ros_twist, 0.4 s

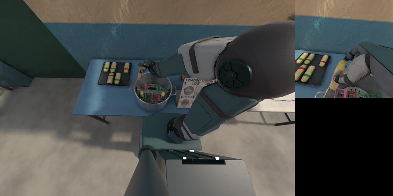R 461 213 358, 16 58 -80, 96 -27 0, 25, tips 15 20 124, 15 74 125, 6 45 65. Base. Head 0 66. Camera 0 173 890, 41 0 -91, 0 -100 0

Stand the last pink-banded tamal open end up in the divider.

twist: {linear: {x: -0.001, y: -0.001, z: -0.061}, angular: {x: -0.14, y: 0.03, z: 0.11}}
gripper: {position: 0.010}
thumb: {thumb_x: 0.000, thumb_y: 0.000, thumb_z: 0.000}
index: {index_x: 0.000, index_y: 0.000, index_z: 0.000}
middle: {middle_x: 0.000, middle_y: 0.000, middle_z: 0.000}
cmd_vel: {linear: {x: 0.000, y: 0.000}, angular: {z: 0.000}}
head: {pan: 0.00, tilt: 0.00}
